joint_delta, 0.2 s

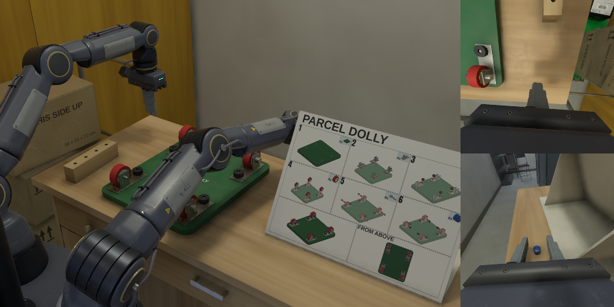R joints -10 80 -46 27 -38 82 -81, 683 -400 799, -5 -89 -46, -100 6 0, 38. L joints -4 52 -6 39 -16 88 0, 643 249 855, 0 0 -100, 1 100 0, 0. Torso joints 337. Base. Camera -404 -833 1550, 69 52 -50, 59 -80 -2

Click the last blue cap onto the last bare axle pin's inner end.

R507511501489501501503500 B500500500
